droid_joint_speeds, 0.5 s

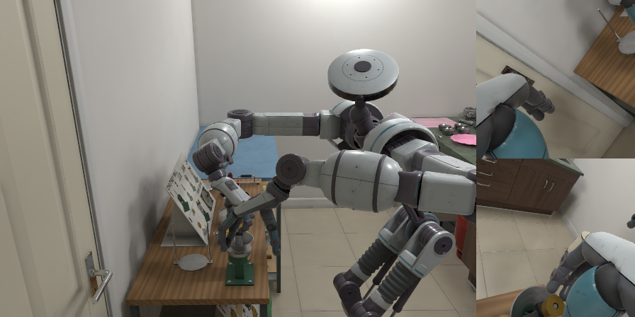R joints 120 18 -91 90 123 -69 -60, 630 161 1005, 0 0 -100, -58 82 0, 32, tips 21 32 153, 34 84 155, 9 84 154. L joints 6 99 29 123 -103 58 -166, 633 430 1079, 10 25 -96, -91 42 1, 119, tips 22 13 151, 30 -130 153, 6 -130 155. Torso joints 419. Base. Camera 791 1395 1683, -13 -93 -33, -99 15 -3

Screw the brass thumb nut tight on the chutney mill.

[-0.02, -0.42, 0.02, -0.49, 0.05, -1.06, -1.46, 0.81, 0.000, 0.010, 0.000, 0.000, -0.011, 0.000, 0.000, -0.009, 0.001, -0.01, 0.01, 0.00, 0.00, -0.01, 0.00, 0.01, 0.01, 0.000, 0.000, 0.000, 0.000, 0.000, 0.000, 0.000, 0.000, 0.000, 0.003, 0.000, 0.000, 0.000]
